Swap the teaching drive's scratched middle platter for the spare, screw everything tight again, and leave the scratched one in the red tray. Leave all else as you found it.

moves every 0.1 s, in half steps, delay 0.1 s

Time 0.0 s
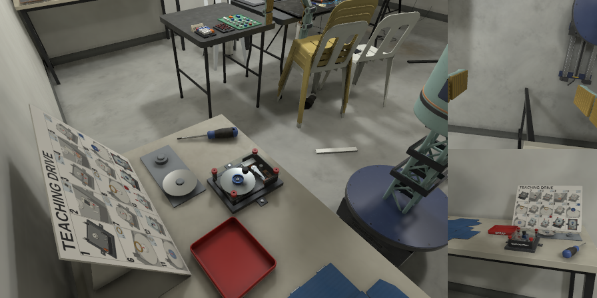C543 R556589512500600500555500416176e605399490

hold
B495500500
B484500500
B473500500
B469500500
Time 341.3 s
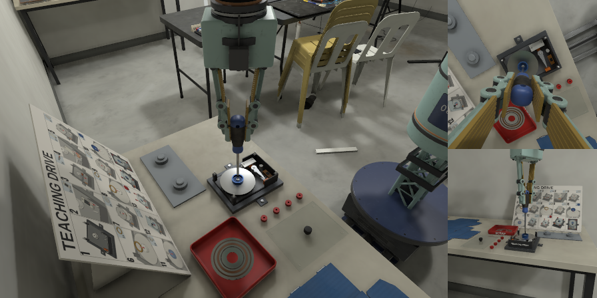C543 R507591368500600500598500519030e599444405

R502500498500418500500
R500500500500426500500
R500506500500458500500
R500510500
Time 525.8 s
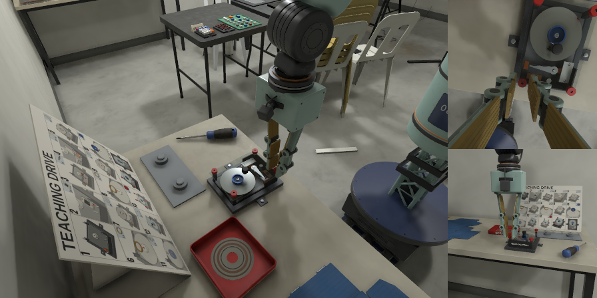C543 R533625372500600500441500581023e599447400

R500500500500480500500
R500500500500448500500
R500500500500426500500
R500500500500418500500
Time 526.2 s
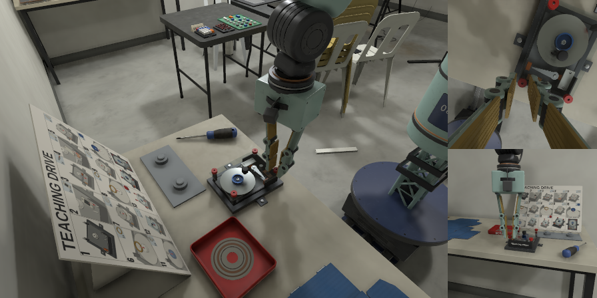C543 R533625372500600500415500552023e599447400

R500500500500416500500
R500500500500416500500
R500500500500416500500
R500500500500416500500
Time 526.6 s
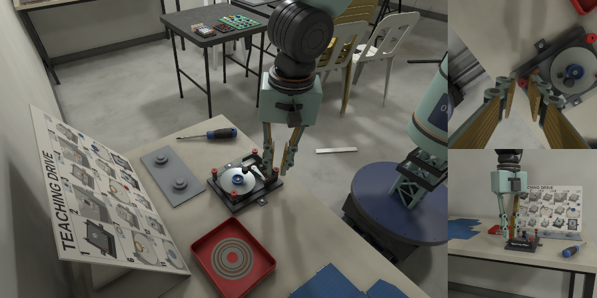C543 R533625372500600500400500492023e599447400

R500500500500416500500
R500500500500418500500
R500500500500418500500
R500500500500416500500
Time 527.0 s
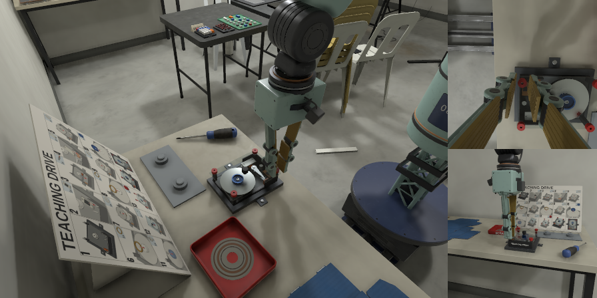C543 R533625372500600500423500436023e599446400

R500500500500416500500
R500500500500418500500
R500500500500418500500
R500500500500416500500
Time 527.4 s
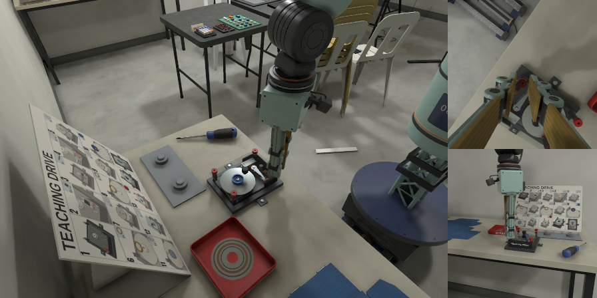C543 R533625372500600500467500405023e599446400

R500500500500416500500
R500500500502416500500
R500500500502418500500
R500500500500418500500
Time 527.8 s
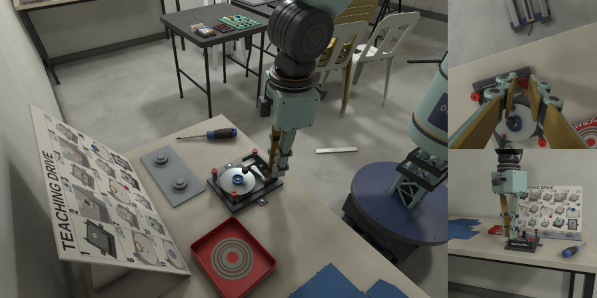C543 R533625371500600500536500407023e599447400

R500500502500416500500
R500500500500416500500
R500500500500418500500
R500500500500418500500
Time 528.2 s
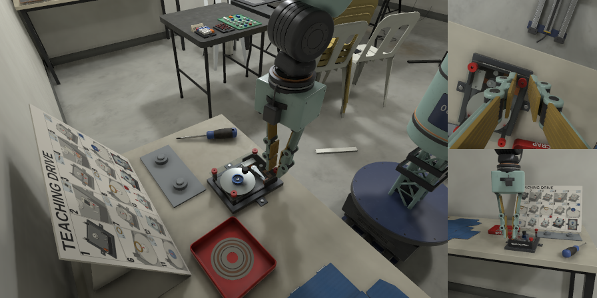C543 R533625372500600500579500439023e599447400

R500500500500416500500
R500500500500416500500
R500500500500416500500
R500500500500418500500
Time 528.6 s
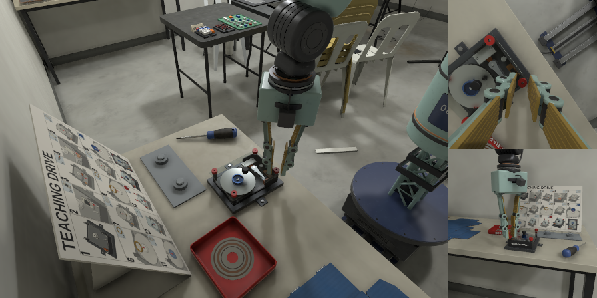C543 R533625372500600500600500496023e599447401

R500500500500418500500
R500500500500416500500
R500500500500416500500
R500500500500418500500
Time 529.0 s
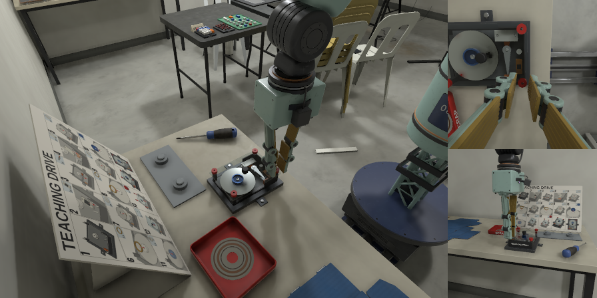C543 R533625372500600500583500555023e599447401

R500500500500418500500
R500500500500416500500
R500500500500416500500
R500500500500418500500
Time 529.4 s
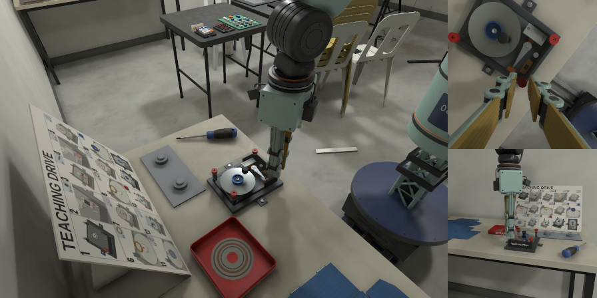C543 R533625372500600500536500593023e599447400

R500500500500418500500
R500500500500418500485
R500500500500440500500
R500500500500474500500
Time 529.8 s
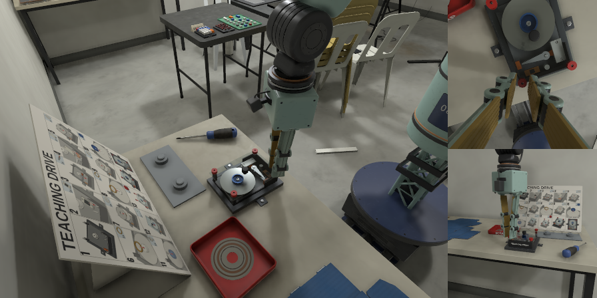C543 R533625372500600500482500598021e599447400

hold
hold
hold
hold
R500500500500524500500
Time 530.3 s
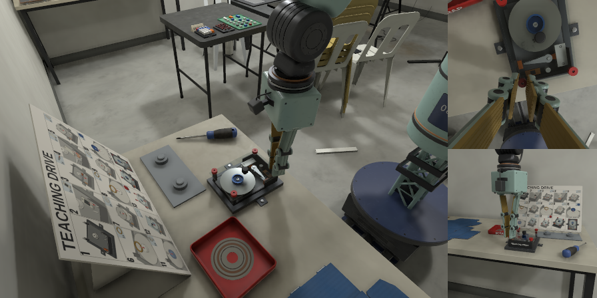C543 R533625372500600500480500598015e599447400

R500500500500558500500
R500500500500578500500
R500500500500584500500
R500500500500584500500
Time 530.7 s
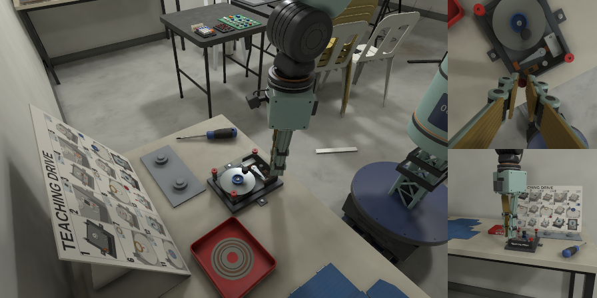C543 R533625372500600500522500597015e599447400

R500500500500584500500
R500500500500584500500
R500500500500582500500
R500500500500582500500
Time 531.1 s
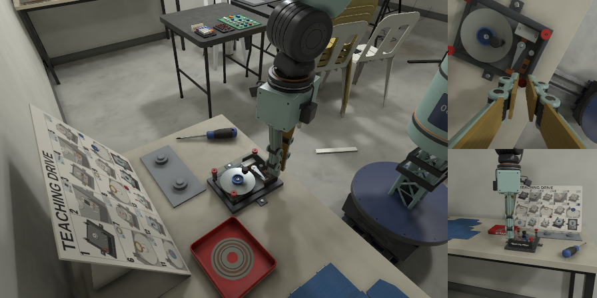C543 R533625372500600500575500566015e599447400

R500500500500584500500
R500500500500584500500
R500500500500582500500
R500500500500582500500
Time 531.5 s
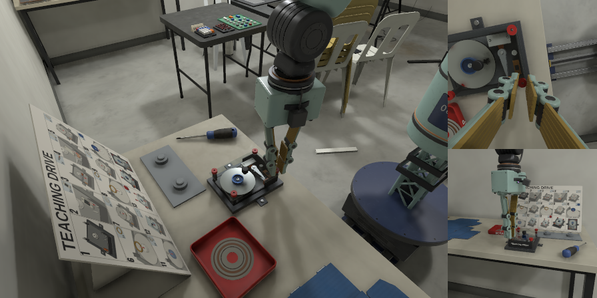C543 R533625372500600500599500510015e599447400

R500500500500584500500
R500500500500584500500
R500500500500584500500
R500500500500582500500
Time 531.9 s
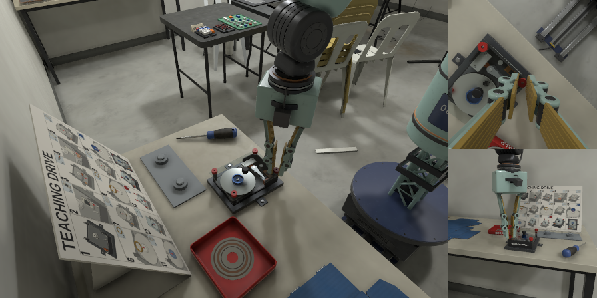C543 R533625372500600500587500450015e599447400

R500500500500582500500
R500500500500584500500
R500500500500584500500
R500500500500584500500
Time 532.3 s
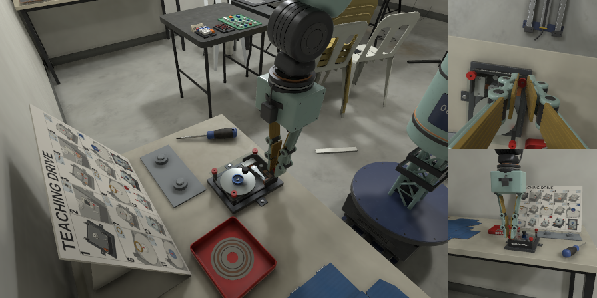C543 R533625372500600500535500406015e599447400

R500500500500582500500
R500500500500582500500
R500500500500584500500
R500500500500584500500
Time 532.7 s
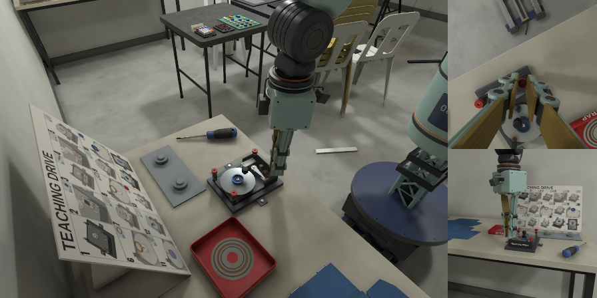C543 R533625372500600500482500402015e599447400

R500500500500584500500
R500500500500582500500
R500500500500582500500
R500500500500584500500
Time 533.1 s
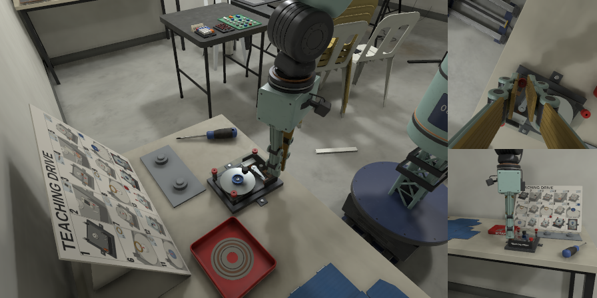C543 R533625372500600500428500431015e599447400

R500500500500584500500
R500500500500582500500
R500500500500582500500
R500500500500584500500
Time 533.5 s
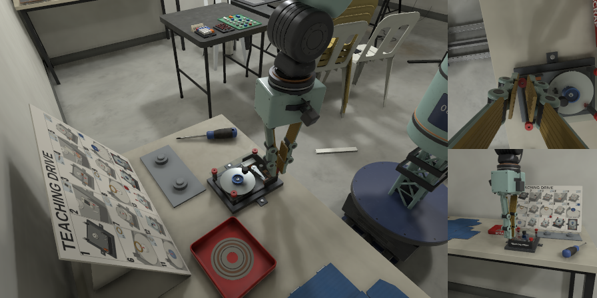C543 R533625372500600500400500493015e599447400

R500500500500584500500
R500500500500584500500
R500500500500582500500
R500500500500584500500
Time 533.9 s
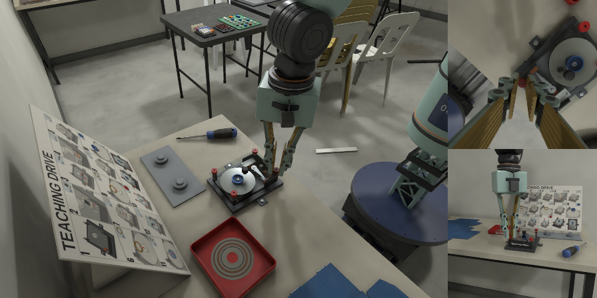C543 R533625372500600500411500546015e599447400

R500500500500580500500
R500500500500552500500
R500500500500520500500
hold
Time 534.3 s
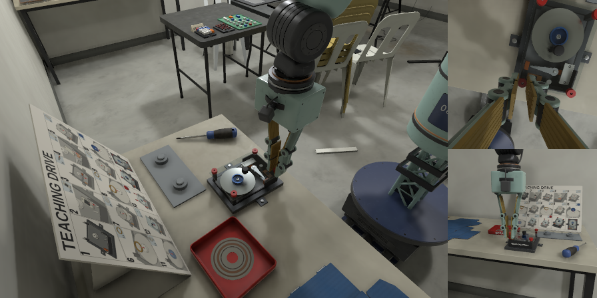C543 R533625372500600500441500581015e599447400

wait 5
R500502500500500500510
R500502500500500500508
hold
hold
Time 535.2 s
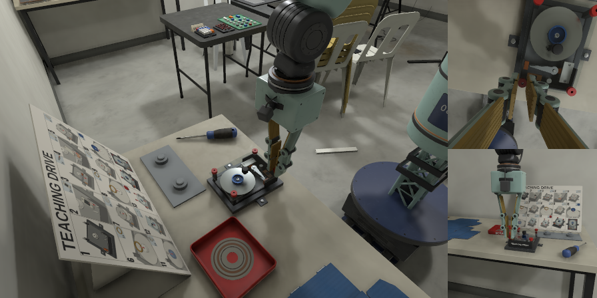C543 R533625372500600500441500581022e599447400

hold
hold
R500498500500484500500
R500498500500452500500
R500500500500426500500
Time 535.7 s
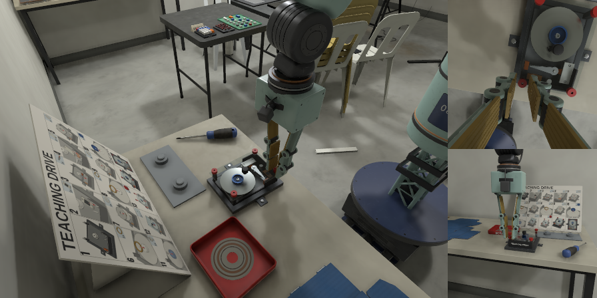C543 R533625372500600500434500575023e599447400

R500502500500418500500
R500500500500418500500
R500500500500416500500
R500500500500416500500
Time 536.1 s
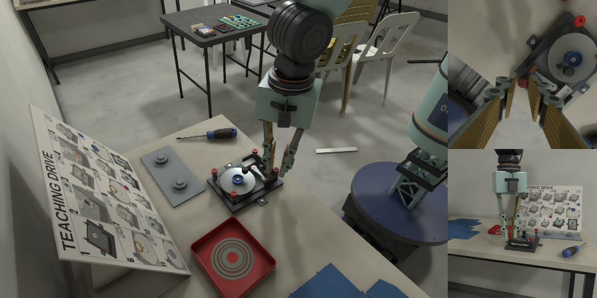C543 R533625372500600500401500517023e599447400

R500500500500418500500
R500500500500418500500
R500500500500416500500
R500500500500416500500
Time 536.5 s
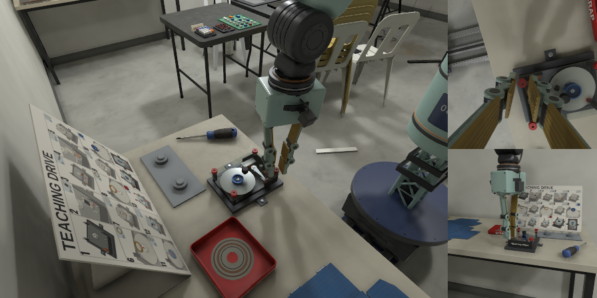C543 R533625372500600500407500464023e599447400

R500500500500418500500
R500500500500418500500
R500500500500416500500
R500500500500416500500
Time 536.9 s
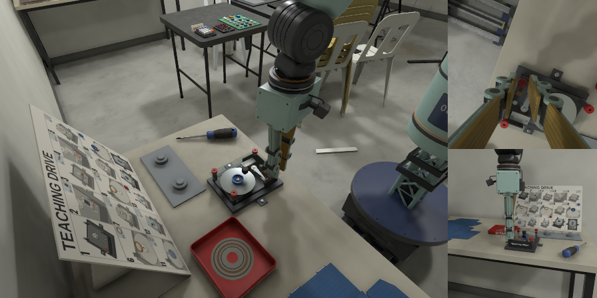C543 R533625372500600500452500412023e599447400

R500500500500418500500
R500500500500418500500
R500500500500418500500
R500500500500418500500
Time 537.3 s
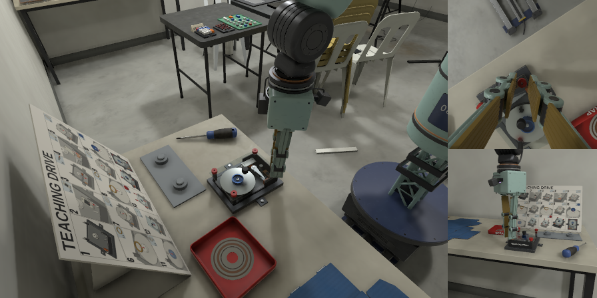C543 R533625372500600500504500400023e599447400

R500500500500416500500
R500500500502416500500
R500500500502418500500
R500500500500418500500
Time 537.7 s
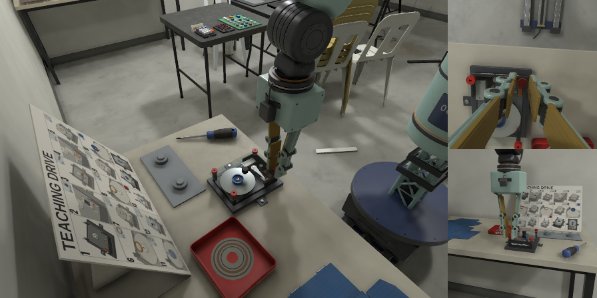C543 R533625372500600500561500421023e599447400

R500500502500416500500
R500500500500416500500
R500500500500418500500
R500500500500418500500
